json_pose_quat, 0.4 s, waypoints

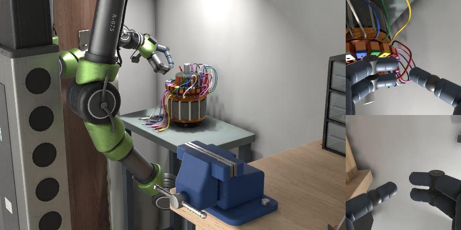R 391 -283 -1, 100 7 0, -7 100 1, 14, tips 0 -16 130, 12 15 131, -12 15 131. L 543 269 184, 64 -41 -66, 73 60 33, 13, tips 0 16 129, 12 -15 131, -12 -15 131. Base. Camera -619 -1354 672, 55 77 -32, 81 -59 -1
{"right": {"position": [0.391, -0.283, -0.001], "rotation": [0.706, -0.022, 0.707, 0.025], "gripper": 0.014, "thumb": [0.000, -0.016, 0.130], "index": [0.012, 0.015, 0.131], "middle": [-0.012, 0.015, 0.131]}, "left": {"position": [0.543, 0.269, 0.184], "rotation": [0.413, 0.445, 0.794, -0.024], "gripper": 0.013, "thumb": [0.000, 0.016, 0.129], "index": [0.012, -0.015, 0.131], "middle": [-0.012, -0.015, 0.131]}, "base": [0.000, 0.000, 0.000]}

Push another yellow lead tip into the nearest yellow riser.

{"left": {"position": [0.544, 0.300, 0.165], "rotation": [0.388, 0.484, 0.746, 0.242], "gripper": 0.014, "thumb": [0.000, 0.017, 0.130]}}
